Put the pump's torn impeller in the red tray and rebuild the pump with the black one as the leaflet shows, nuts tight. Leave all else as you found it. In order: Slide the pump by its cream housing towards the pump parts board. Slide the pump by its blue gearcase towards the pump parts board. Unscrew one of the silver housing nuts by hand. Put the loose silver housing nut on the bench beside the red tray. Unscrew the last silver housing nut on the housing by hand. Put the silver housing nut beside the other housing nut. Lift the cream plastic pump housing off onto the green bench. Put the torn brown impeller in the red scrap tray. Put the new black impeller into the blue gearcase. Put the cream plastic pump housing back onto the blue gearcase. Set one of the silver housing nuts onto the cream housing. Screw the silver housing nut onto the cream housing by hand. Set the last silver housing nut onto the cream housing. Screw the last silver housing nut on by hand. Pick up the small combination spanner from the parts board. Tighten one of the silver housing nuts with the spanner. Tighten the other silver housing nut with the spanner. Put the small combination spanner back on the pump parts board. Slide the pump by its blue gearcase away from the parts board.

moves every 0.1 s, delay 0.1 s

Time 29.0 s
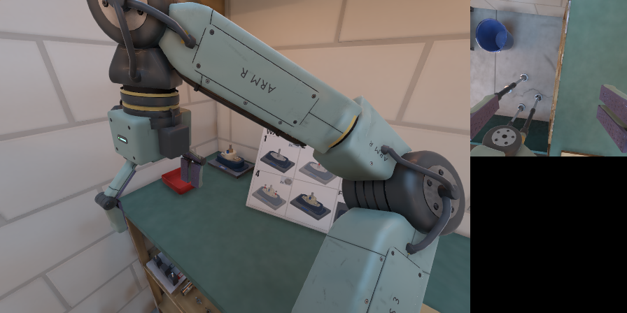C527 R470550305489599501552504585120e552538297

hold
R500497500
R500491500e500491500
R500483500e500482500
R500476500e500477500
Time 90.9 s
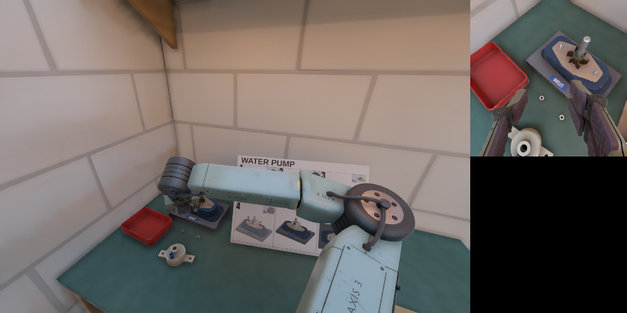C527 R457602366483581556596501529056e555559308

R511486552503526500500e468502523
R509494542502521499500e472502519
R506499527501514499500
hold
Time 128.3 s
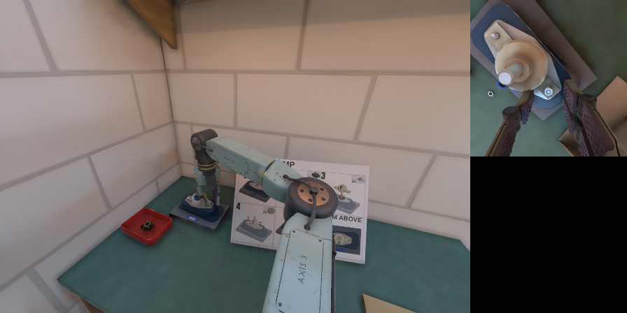C527 R474616386500600500591500542049e538567322

hold
hold
hold
hold
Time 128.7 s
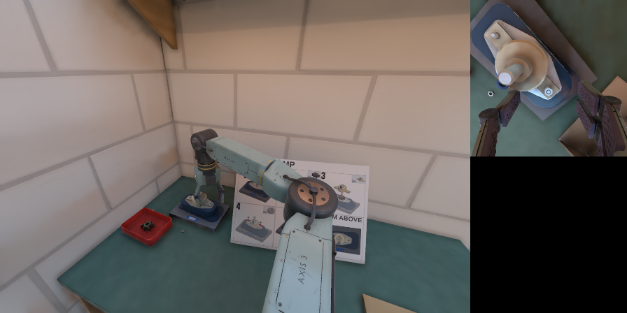C527 R474616386500600500591500542076e538567322

hold
R493502497
R481505491
R474506497
R477503516
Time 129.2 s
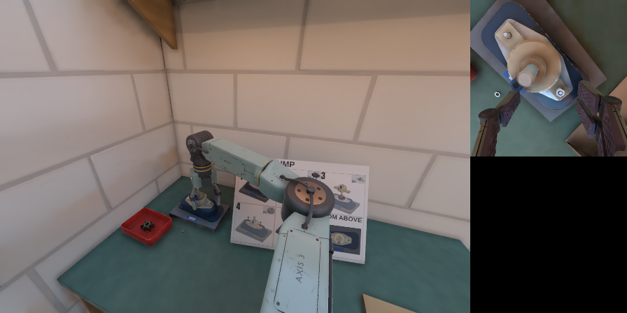C527 R469617383500600500590500543076e536567323

R483501524
R489500514
R497500497
R505499483
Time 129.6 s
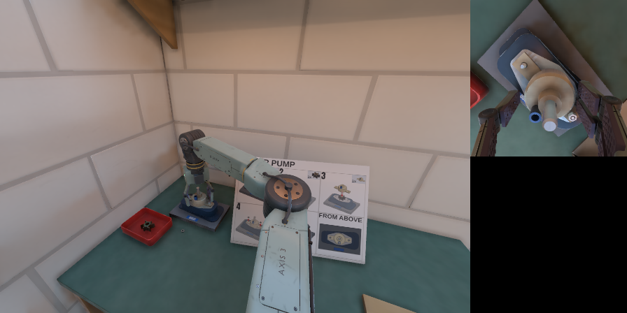C527 R463618389500600500591500543076e527568327

R512499475e525502491
R512499471
R510499478499500500500
R508499488
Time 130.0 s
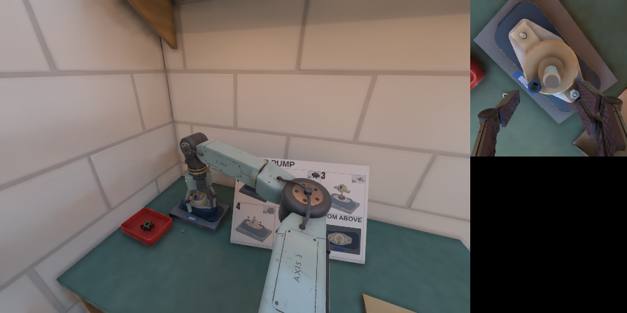C527 R467618381500600501590500543076e535568323

R500499509
R487500533
R482501536
R487501518
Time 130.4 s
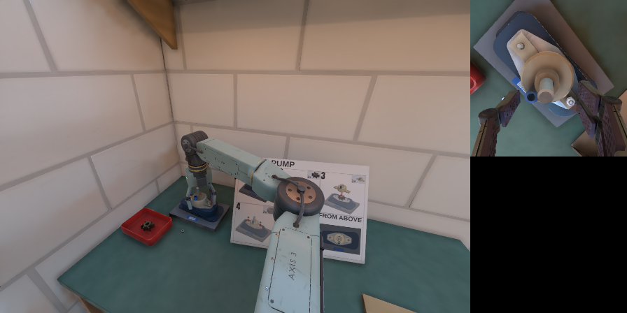C527 R465618387500600499590500543076e532568325

R497499498
R506499484
R511500476
R512499470
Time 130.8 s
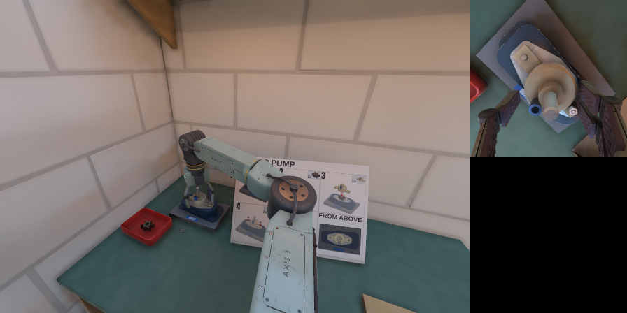C527 R465618384500600500590500543076e532568325

R511499477
R508499489
R499499509
R487500533
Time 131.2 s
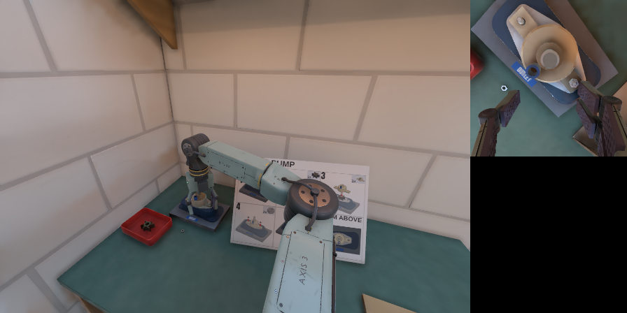C527 R468618381500600500590500543076e537568323

R482501536
R487501519
R497500498
R506499484
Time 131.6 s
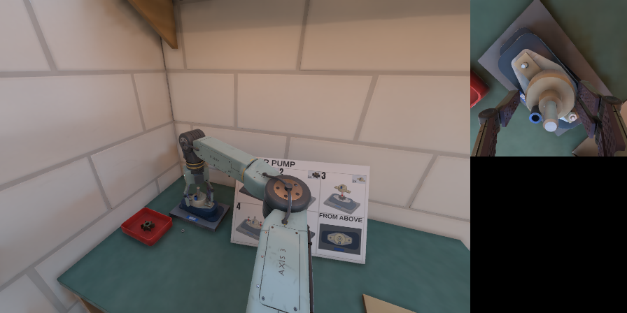C527 R463618389500600499590500543076e527568327

R511500476
R512499472
R510499478
R508499489
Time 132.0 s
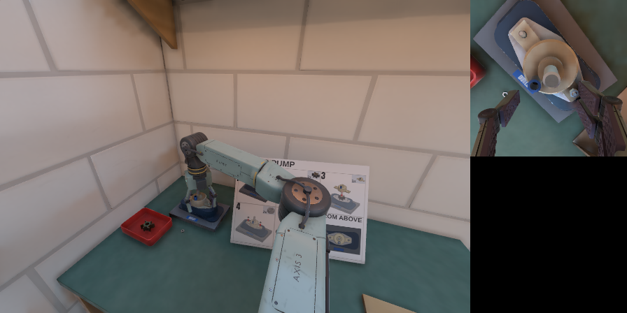C527 R468618380500600500590500543076e537567322

R499500509
R487500533
R482501536
R487501520
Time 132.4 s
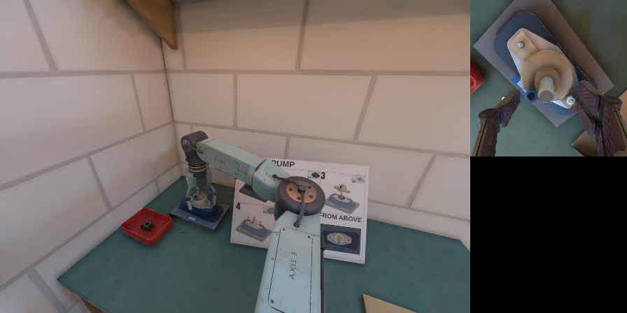C527 R465618387500600499590500543076e533568325

R497500499
R506499484
R511500476
R512500471
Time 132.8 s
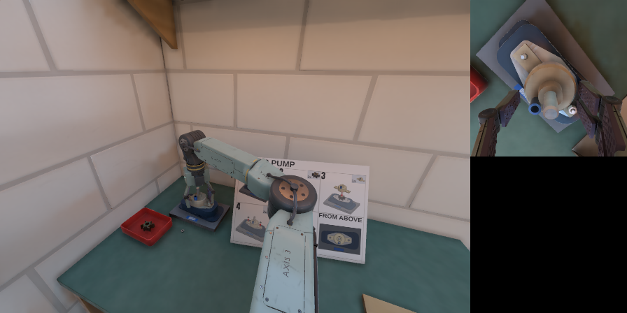C527 R465618386500600500590500543076e529568326

R510499478
R508499489
R499499510
R487500534
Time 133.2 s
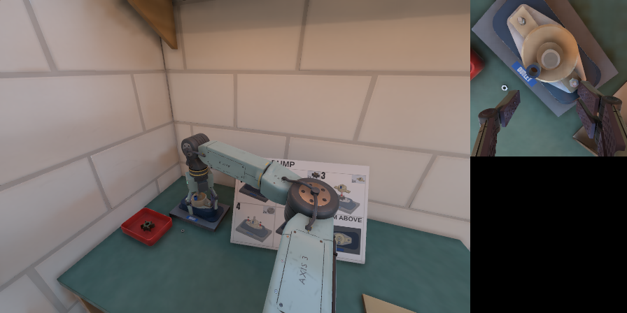C527 R468617381500600500590500543076e537567323

R482502536
R486501520
R497500499
R506499484
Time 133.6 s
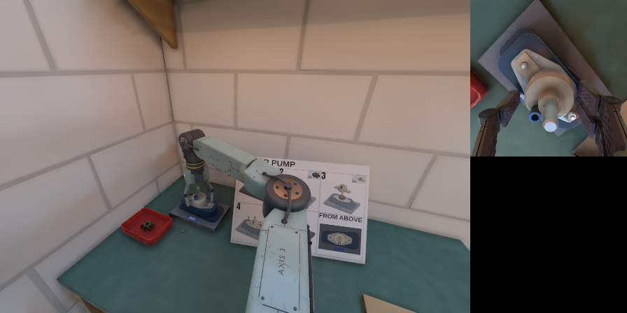C527 R463618389500600499590500543076e527568327

R511500476
R512499471
R511499477
R508500488e512503495
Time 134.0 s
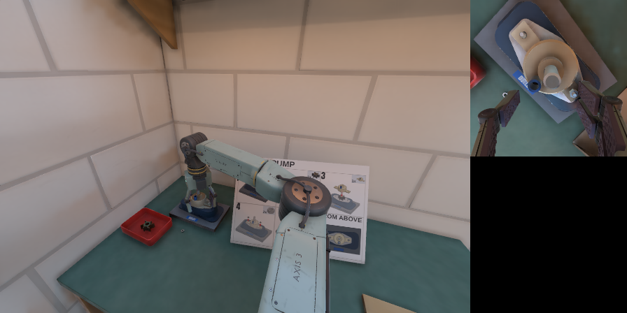C527 R468618379500600500590500543076e537567322

R499500510e493505504
R487500534
R482500536
R486500520
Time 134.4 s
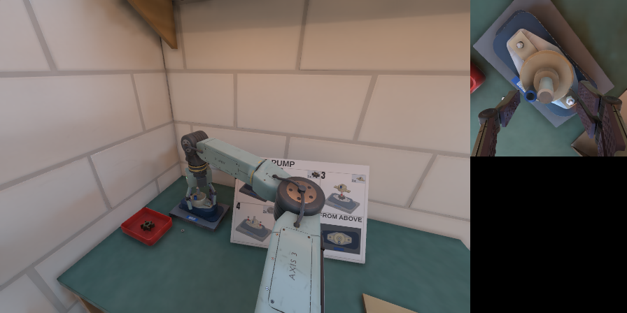C527 R465617387500600499590500543076e533568325

R497500498
R506500484
R511500476
R512499471
